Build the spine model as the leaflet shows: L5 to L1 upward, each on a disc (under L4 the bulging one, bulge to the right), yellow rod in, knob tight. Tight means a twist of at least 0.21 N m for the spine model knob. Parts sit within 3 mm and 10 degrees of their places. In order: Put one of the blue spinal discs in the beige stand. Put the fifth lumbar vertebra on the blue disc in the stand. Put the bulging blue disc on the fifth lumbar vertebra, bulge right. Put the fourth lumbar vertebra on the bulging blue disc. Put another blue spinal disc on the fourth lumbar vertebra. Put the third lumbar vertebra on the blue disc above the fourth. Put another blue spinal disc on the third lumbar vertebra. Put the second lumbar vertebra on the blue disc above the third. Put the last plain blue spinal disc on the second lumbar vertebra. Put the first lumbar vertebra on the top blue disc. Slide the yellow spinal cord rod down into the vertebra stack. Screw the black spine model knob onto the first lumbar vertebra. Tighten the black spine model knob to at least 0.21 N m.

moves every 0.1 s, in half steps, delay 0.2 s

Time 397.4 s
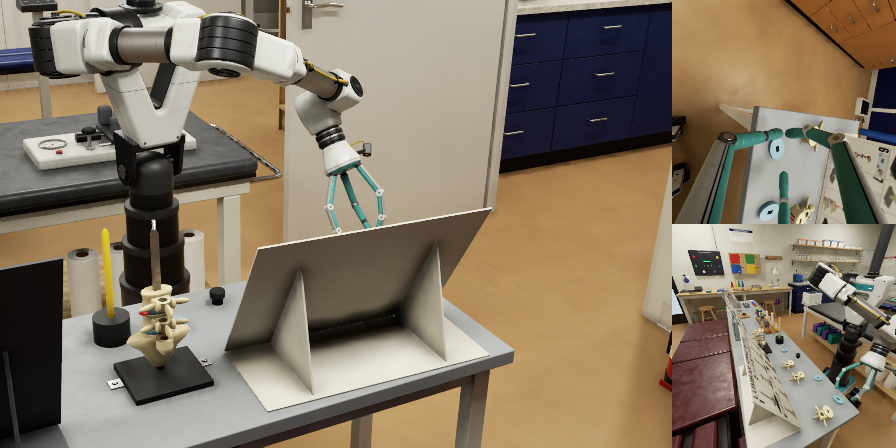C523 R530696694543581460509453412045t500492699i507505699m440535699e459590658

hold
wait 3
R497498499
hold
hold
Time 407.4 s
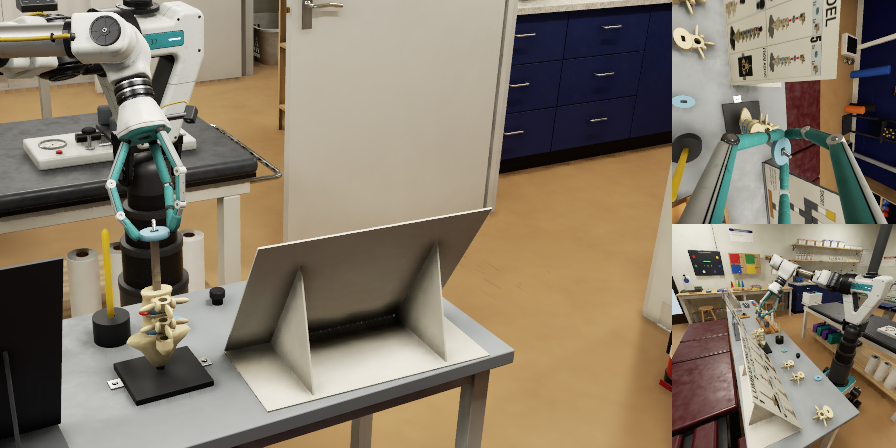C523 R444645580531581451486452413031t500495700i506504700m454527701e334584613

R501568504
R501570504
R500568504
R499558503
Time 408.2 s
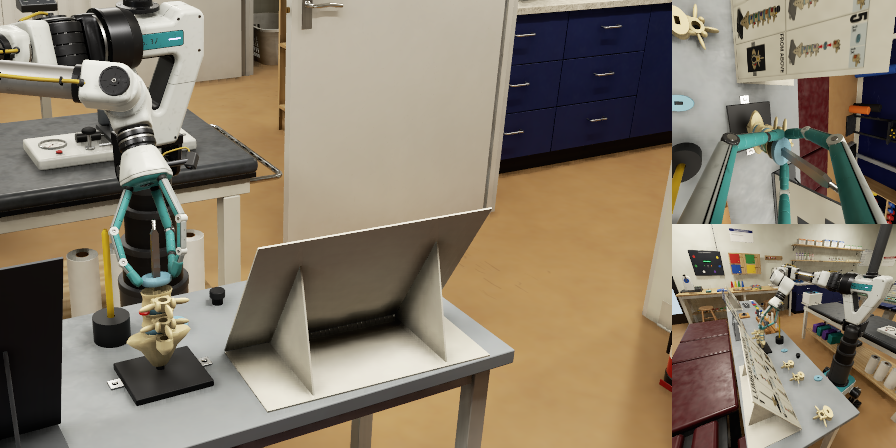C523 R444664581531581451486453413031t500495700i506504700m454527701e335590612

hold
hold
hold
hold
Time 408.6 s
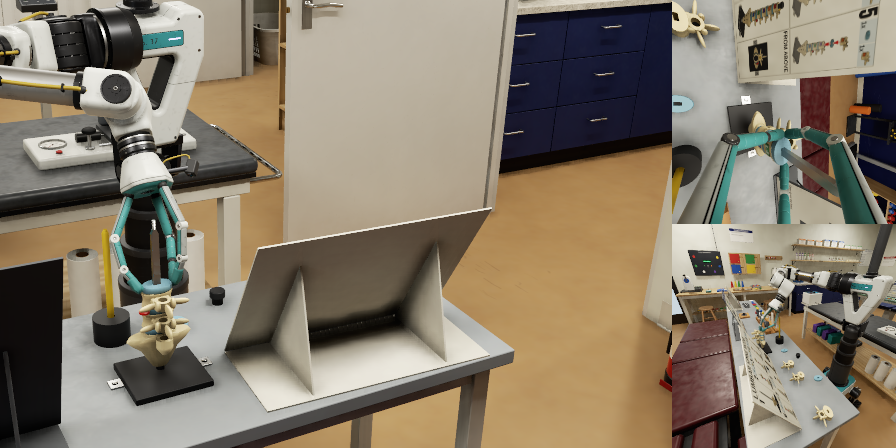C523 R444667581531581451486453413031t500495700i506504700m454527701e335591612

Rt500496500i502500500m488507499
Rt500494500m487508499
Rt500493500m487508499
Rt500497500m493504500
Rt500502500m499500500
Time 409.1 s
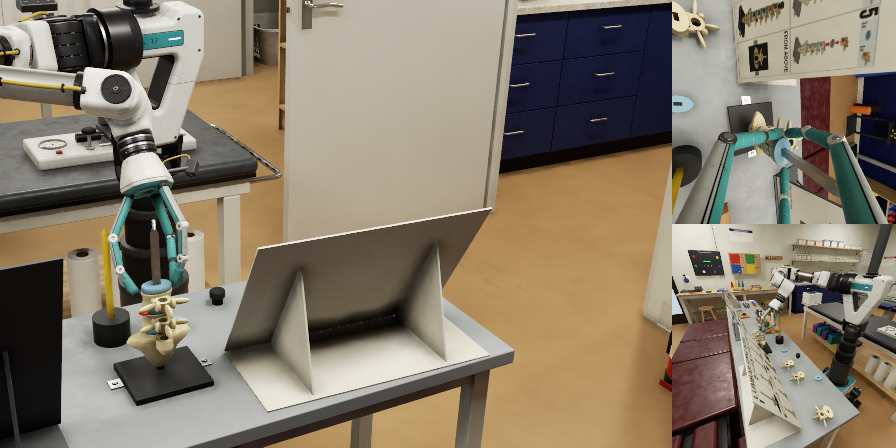C523 R444667581531581451486453413043t500490700i507504700m443534700e335591611

Rm502498500
hold
hold
hold
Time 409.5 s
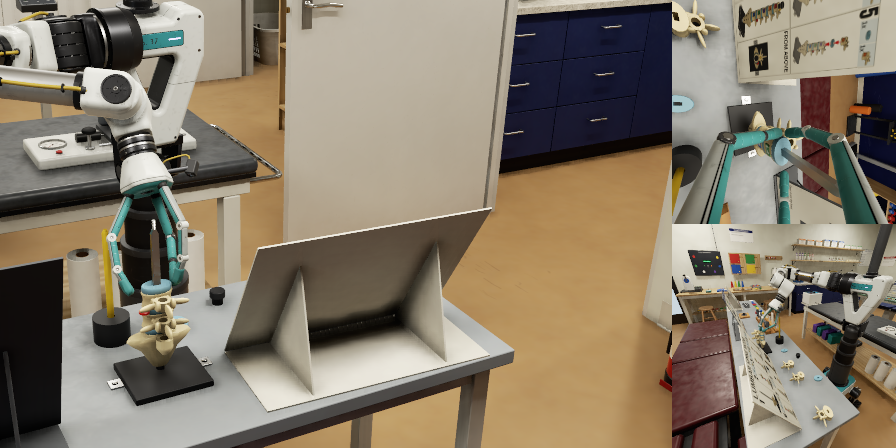C523 R444667581531581451486453413044t500491700i507504700m442534700e335591611

R504492505e501492502
R509486512
R511474528499502498500
R515464548501504497500
R535458572502508495500
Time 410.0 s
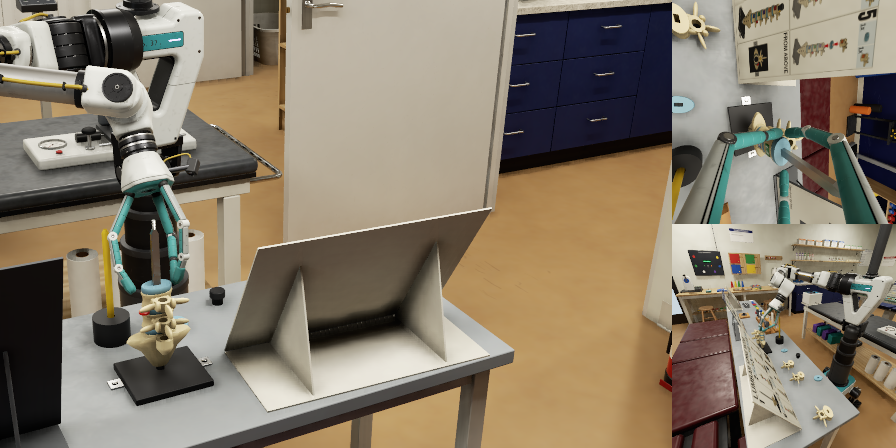C523 R445666581531581451486453413044t500491700i507504700m442534700e335590611

R559458589503512492500
R586464599505516490500
R602472602506520487500e633462473
R613476602508522486500e648462478
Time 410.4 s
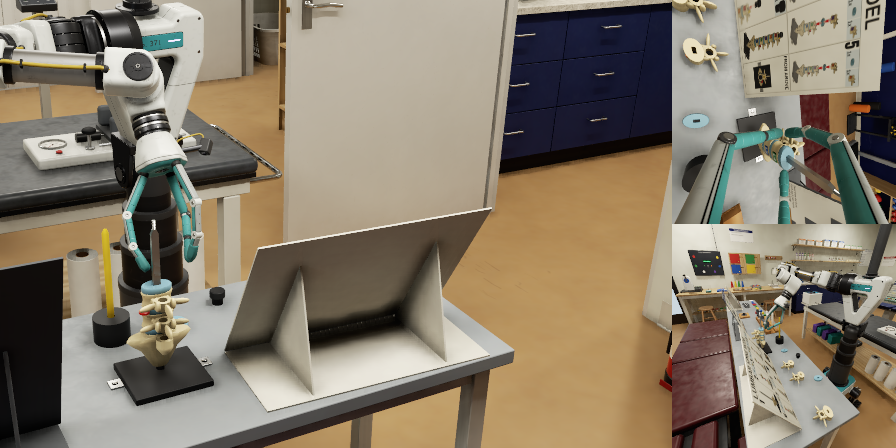C523 R450660591531581450481454413044t500491700i507504700m442534700e341587610

R619480599509524484500
R621484599510524483500
R621486599510526481500
R619490599512526480500
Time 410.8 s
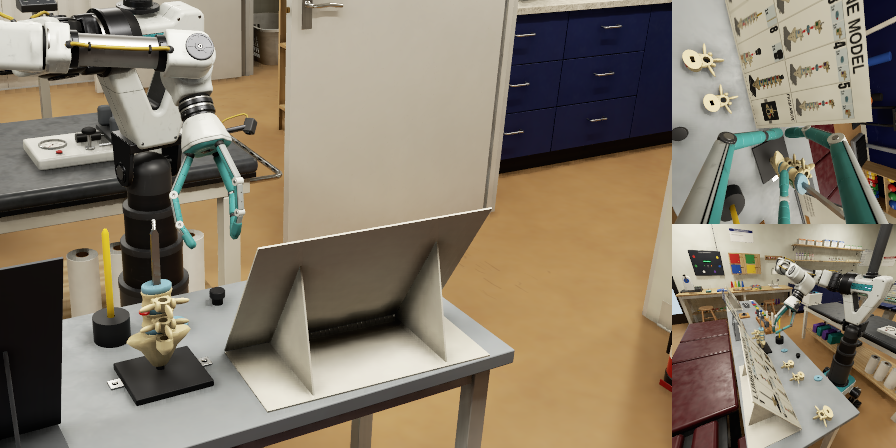C523 R470656609531581450465461415044t500491700i507504700m442534700e371580606

R618494602512528480500e653496523
R618502602512528480500
R614512603510528481500
R612524604509528479500
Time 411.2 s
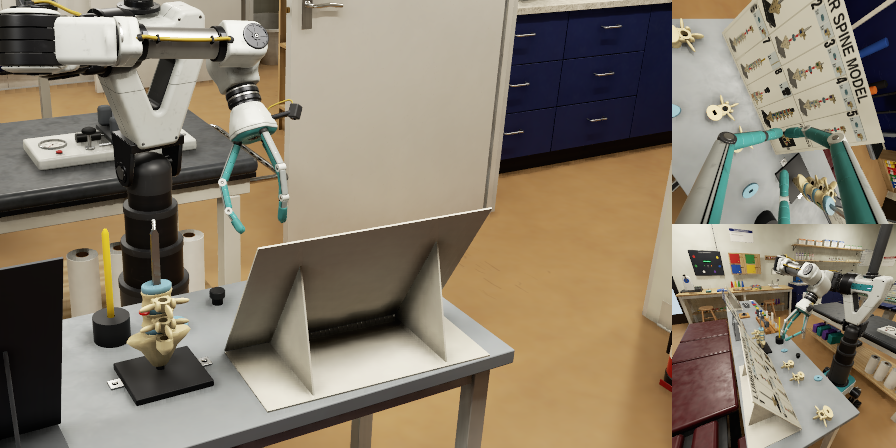C523 R487656622532581450451469419044t500491700i507504700m442534700e390579608

R608538604509528479500
R602552602511526479500
R599562599510526481500
R594572596510524481500
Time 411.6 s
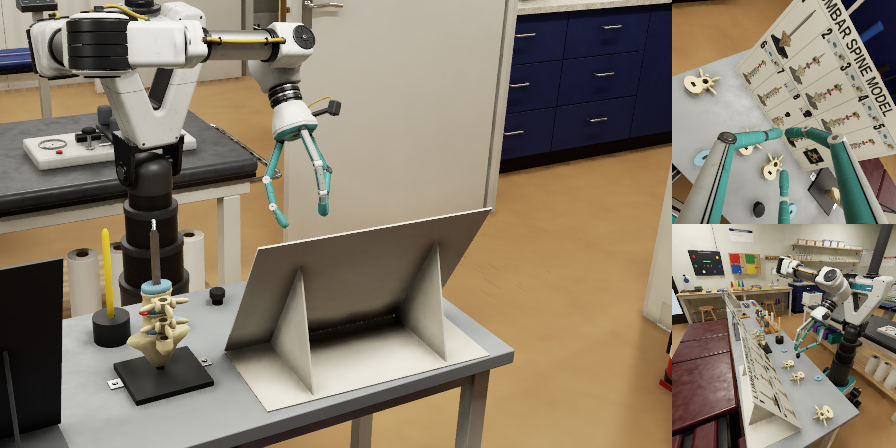C523 R504660637532580449436479426044t500491700i507504700m442534700e414581615

R590580593508522482500
R585590591509520484500
R582594588509520484500
R574598578508516486500
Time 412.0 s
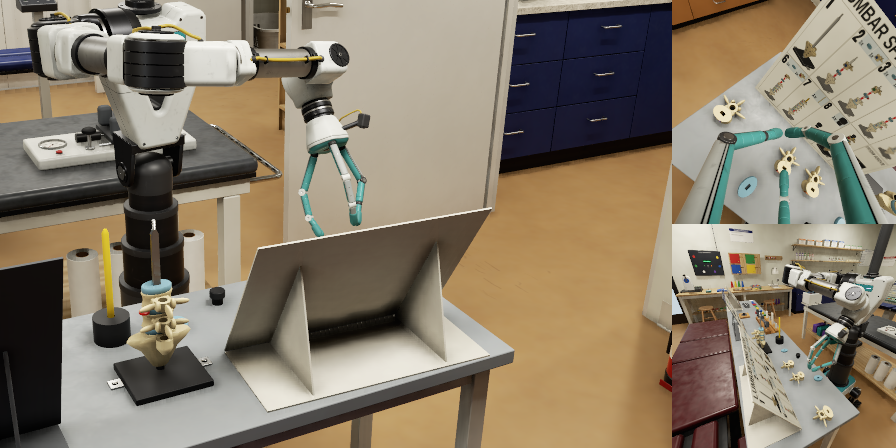C523 R521673654533580449424490436044t500491700i507504700m442534700e437593628

R565596567506514489500
R549584547503508492500
R533568530
R517544517
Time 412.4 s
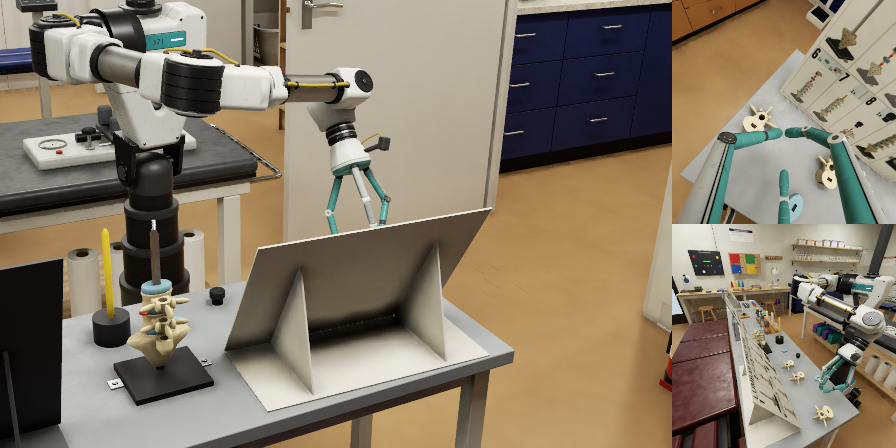C523 R531687664533580449419497442044t500491700i507504700m442534700e447603637

hold
hold
hold
hold
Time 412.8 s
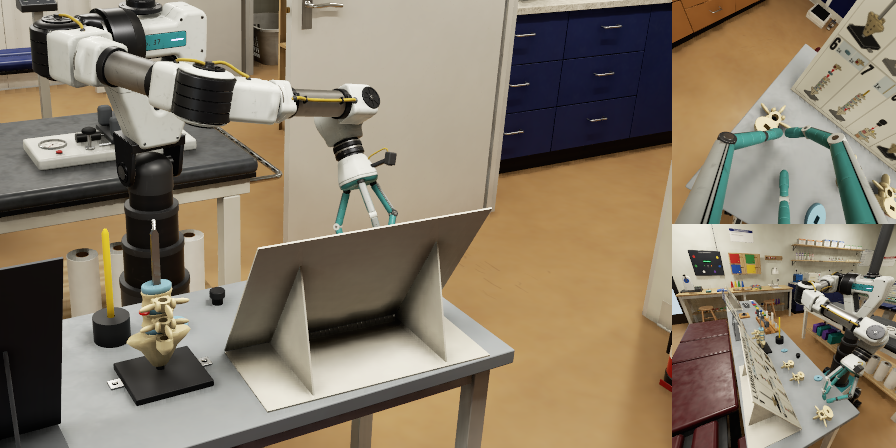C523 R534694666534579449418498443044t500491700i507504700m442534700e450609642

hold
hold
R500498500
R497498499
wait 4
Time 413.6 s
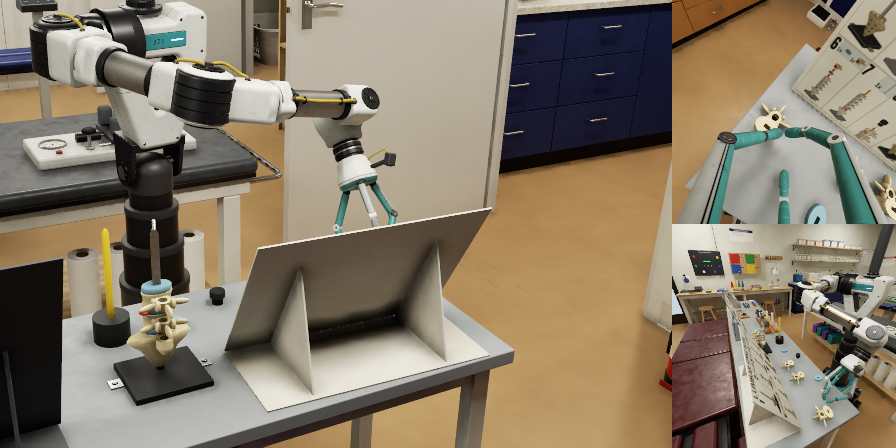C523 R534694666534579450418498442044t500491700i507504700m442534700e450609642

Rt500495499m509495500
Rt500492500m513492501
Rt500485504m513492501
Rt500485504m511493501
Rt500485503m511494500
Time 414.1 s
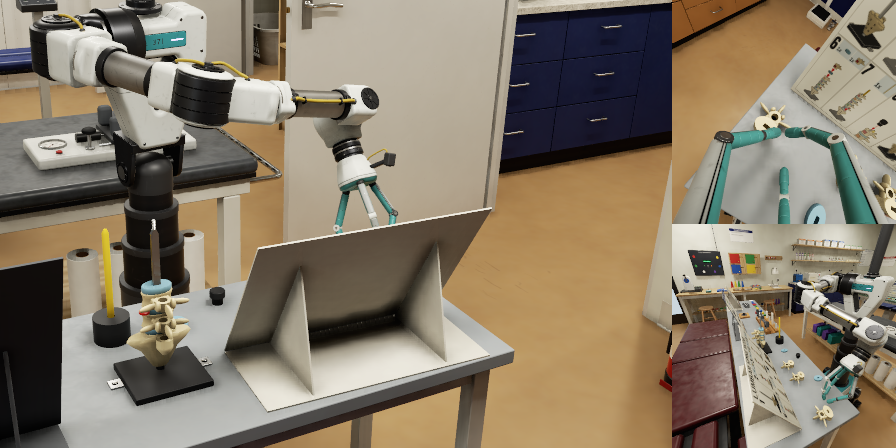C523 R534694666534579450418498442041t500487699i507504700m449530700e450609642

Rt500489501m510494501
Rt500490500m510495500
Rt500490500m509495501
Rt500491500m510495500
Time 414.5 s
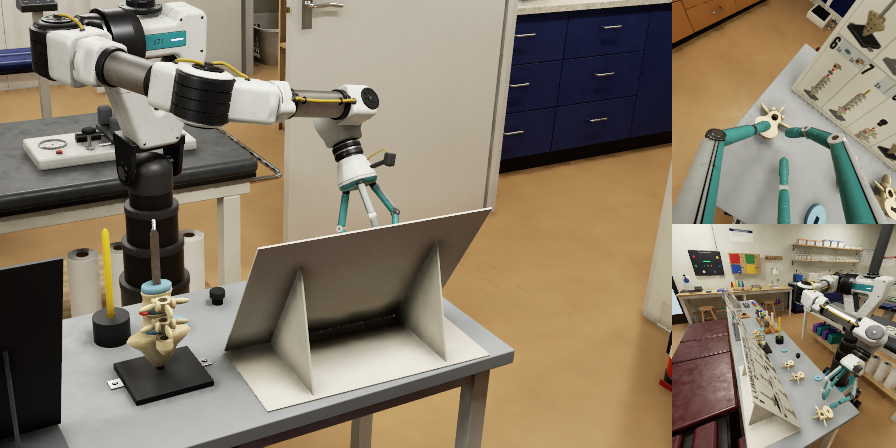C523 R534694666534579450418498442043t500468704i507504700m463521701e450609642

Rt500490499m509495500
Rt500491499m509494499
Rt500491499m509494499
Rt500490499m509494499
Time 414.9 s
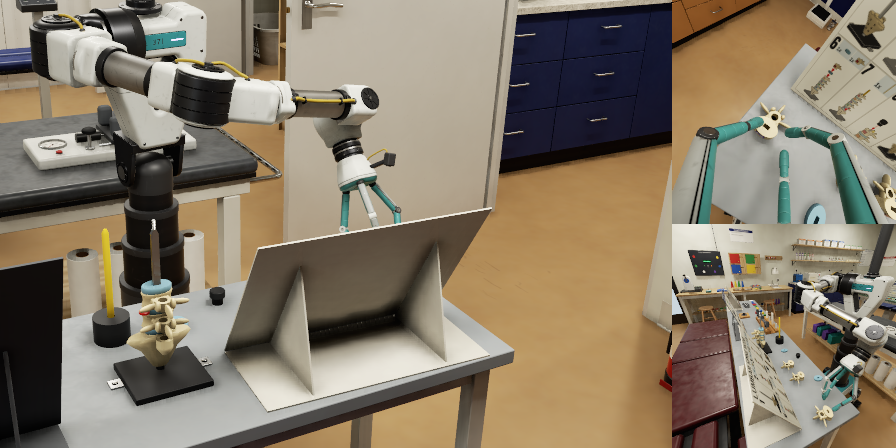C523 R534694666534579450418498442042t500454703i507504700m476514702e450609642

Rt500490499m509495499
R501502502t500493499m507496499
R505518496t500493498m507496499
R507538491501502497500t500494498
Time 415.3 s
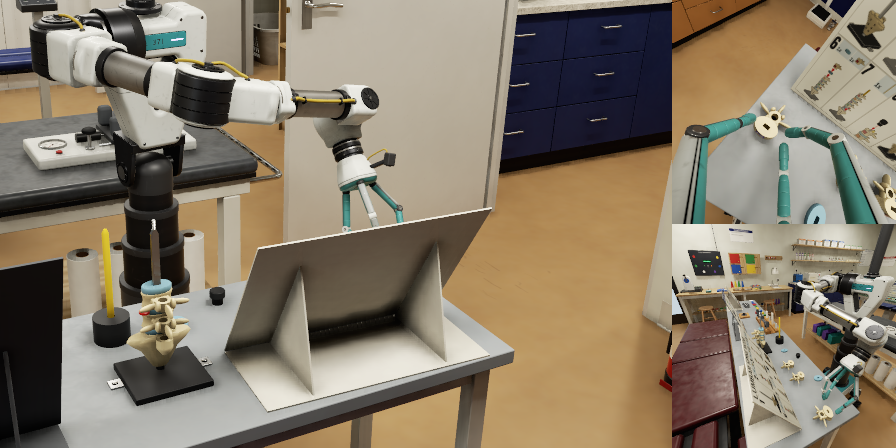C523 R534694666534579450418498442042t500443702i507504700m486508700e450609642

R508552488t500494499
R505554491t500496499
R503546497
R502534499
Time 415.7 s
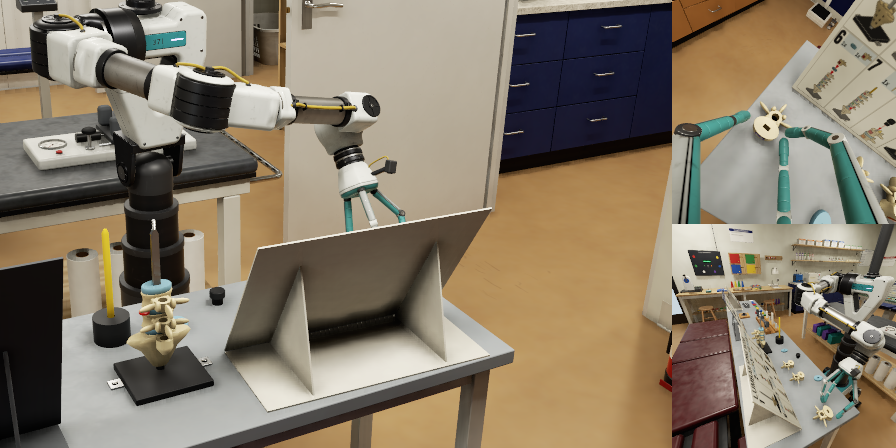C523 R535699665534579450418499443042t500435700i507504700m492504699e450612642

hold
hold
R499502503
hold
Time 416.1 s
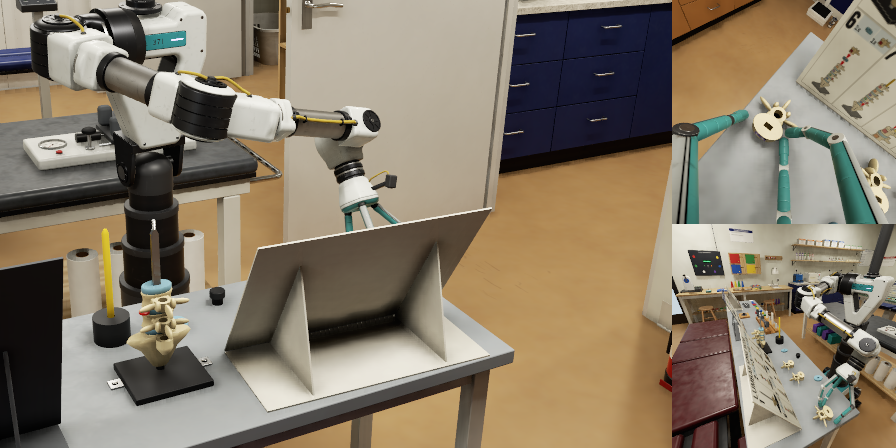C523 R535705664534579450418500443044t500433699i507504700m492504699e450616643

hold
hold
Rt500512501i498499500m502499500
hold
Rt500512500
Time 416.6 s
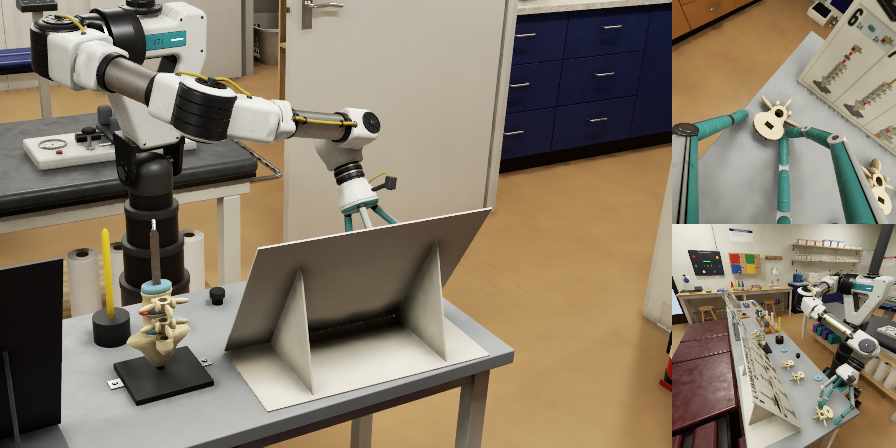C523 R535706664534579450418500443043t500433699i507504700m492504699e450616643

Rt500512500
Rt500512500
Rt500512500m501499500
Rt500512499m502496499
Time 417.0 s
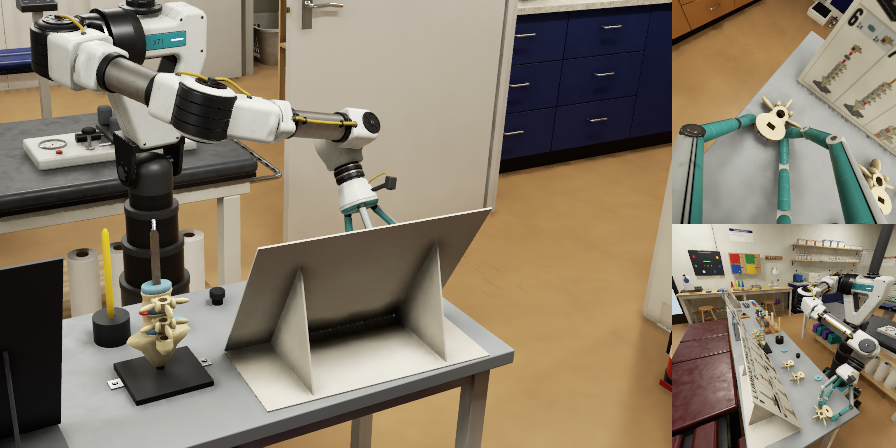C523 R535706664534579450418500443033t500446700i506503700m494504700e450616643

Rt500512499i498496498m502493499
Rt500512499i498493497m502489498
Rt500512499i498491497m504488497
Ri497489497m505488496
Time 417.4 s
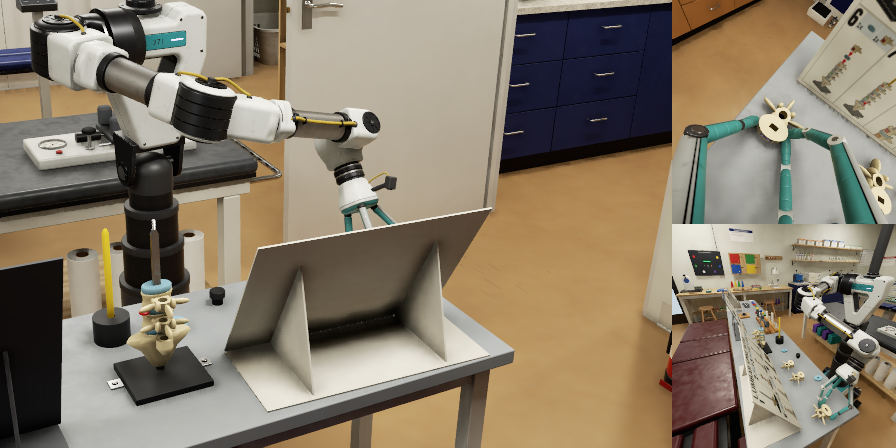C523 R535706664534579450418500443032t500451700i506506700m494507700e450616643

hold
hold
hold
R501488502
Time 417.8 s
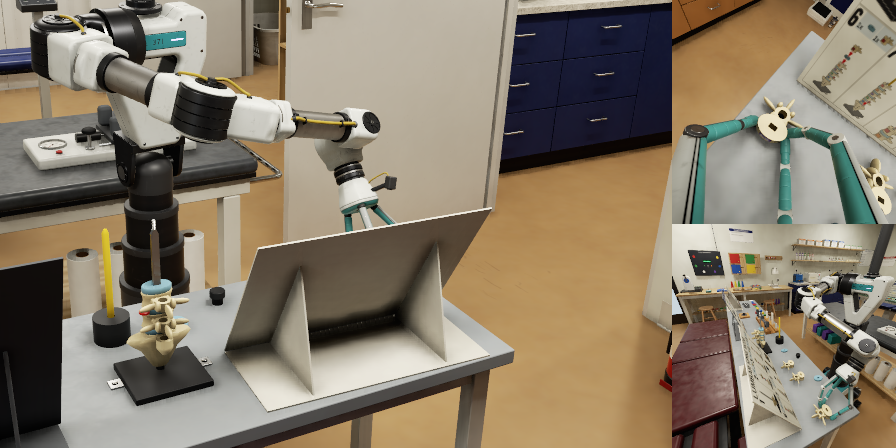C523 R535706664534579450418500443031t500450700i507504700m495505700e450616643

R498476501
R495456498
R490440491
R479420478500498500500
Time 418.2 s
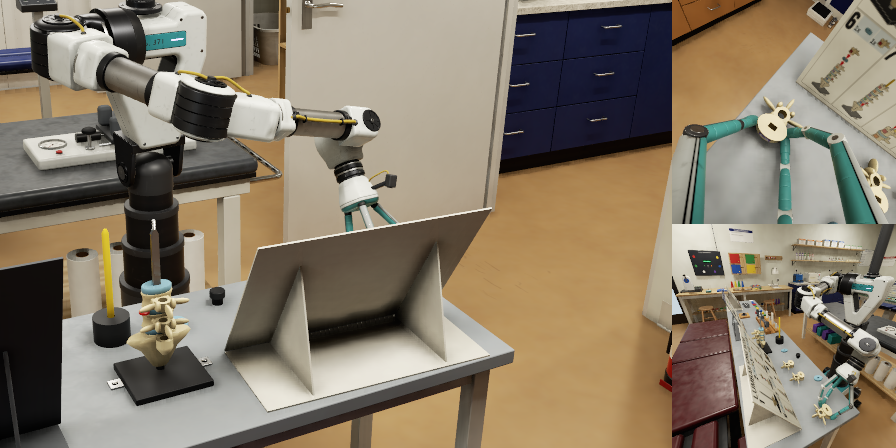C523 R535703664534579450418500443031t500450700i507504699m495505699e450614642

R466404462
R450394449
R441390437
R432392432500498500500
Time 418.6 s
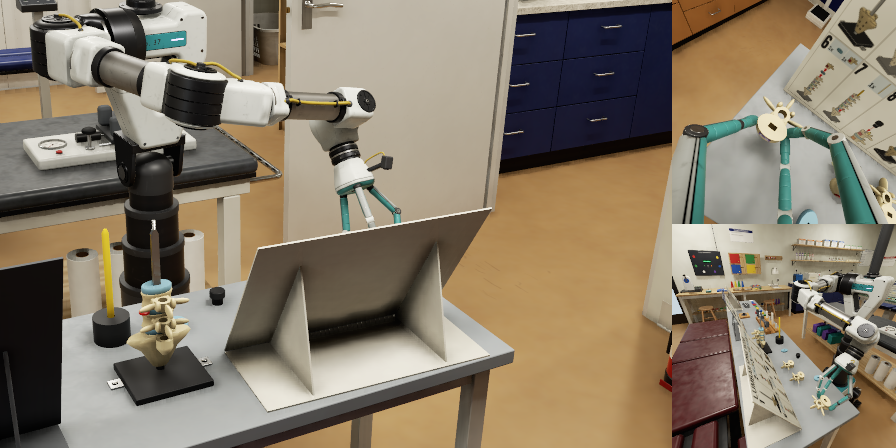C523 R532692660535579450418500442031t500450700i507504699m495505699e447608638

R428396427
R425400424
R424404422499498503500
R422408421499498503500
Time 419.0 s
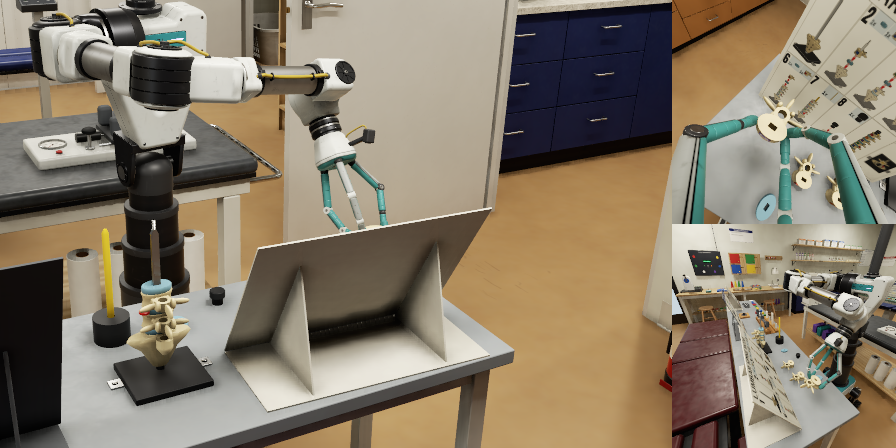C523 R520673648536579451419500441031t500450700i507504699m495505699e432595623

R419412420
R414416418500498500500
R411422417500498500500
R409428416500496500500e363466457
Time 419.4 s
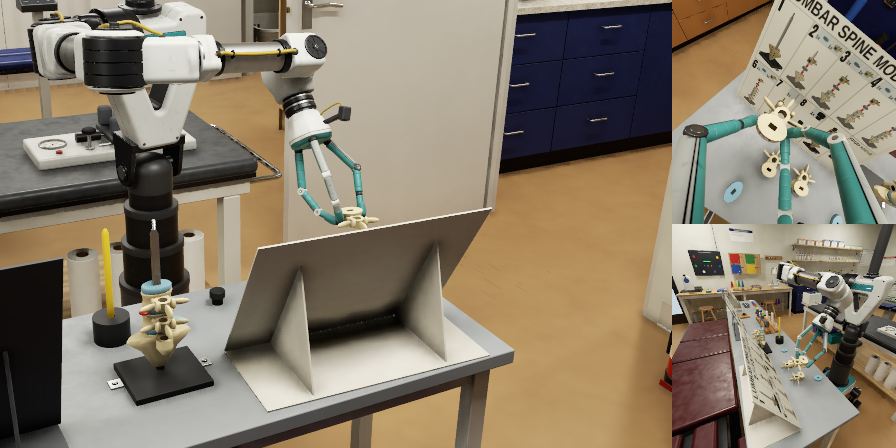C523 R509661636536579451420500441031t500450700i507504699m495505699e419588616

R406436414e357472464
R404442413
R401446412498498501500
R398450411
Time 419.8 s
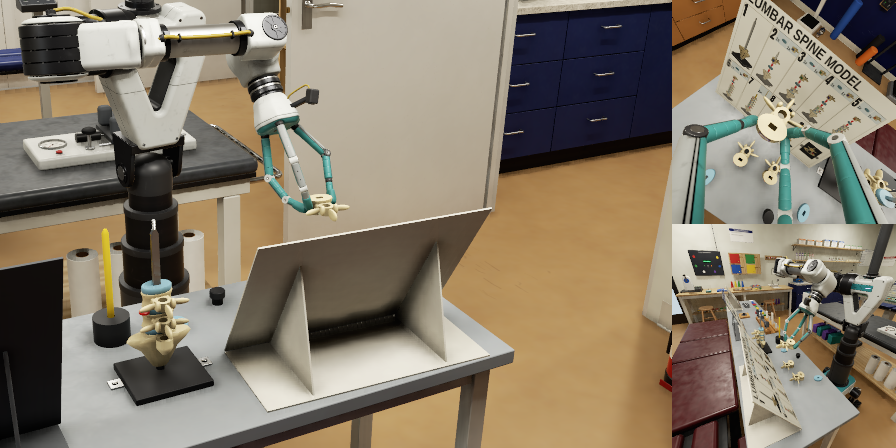C523 R495651622537579452421500439031t500450700i507504699m495505699e398582609

R398454409498498501500
R398458409500498500500
R398458409501498502500e347514509
R396458410501498502500e350514518
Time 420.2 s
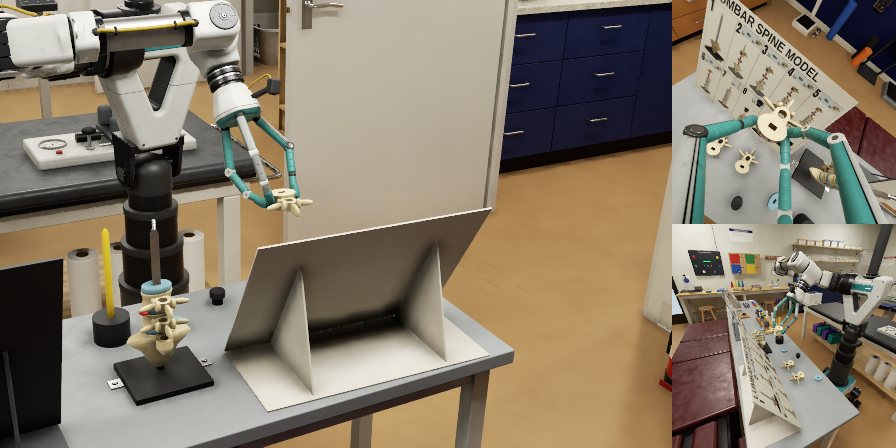C523 R479643608538579452422500438031t500450700i507504699m495505699e374581606

R396458412
R396460410498498501500
R398462409
R401466412500498500500
